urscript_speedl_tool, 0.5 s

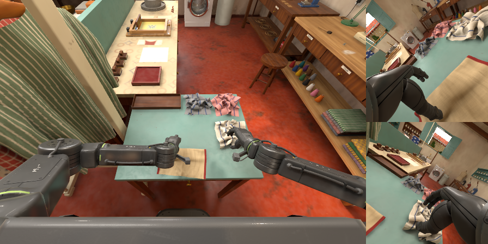R 205 543 290, -18 96 23, 0 -24 97, 40, tips 13 13 105, 20 65 106, 5 66 105, -8 34 55, -18 33 50. L -31 632 292, 2 100 5, -16 5 -99, 74, tips 13 4 104, 20 -82 105, 6 -82 105, -8 -34 55, -18 -33 50. Base. Head 0 54. Camera 1499, 0 81 58, 100 0 0

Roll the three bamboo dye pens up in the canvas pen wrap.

speedl(in_tool([-0.080, 0.017, -0.087, -0.11, 0.00, -0.02]), a=5) # right
rq_move(129) # right
set_thumb([0.000, 0.000, 0.000]) # right
set_index([0.000, 0.000, 0.000]) # right
set_middle([0.000, 0.000, 0.000]) # right
set_ring([0.000, 0.000, 0.000]) # right
set_little([0.000, 0.000, 0.000]) # right
speedl(in_tool([0.024, -0.001, 0.044, -0.05, -0.01, -0.17]), a=5) # left
rq_move(23) # left
set_thumb([0.000, 0.000, 0.000]) # left
set_index([0.000, 0.000, 0.000]) # left
set_middle([0.000, 0.000, 0.000]) # left
set_ring([0.000, 0.000, 0.000]) # left
set_little([0.000, 0.000, 0.000]) # left
set_base([0.000, 0.000, 0.000])
set_head([0.00, 0.00])
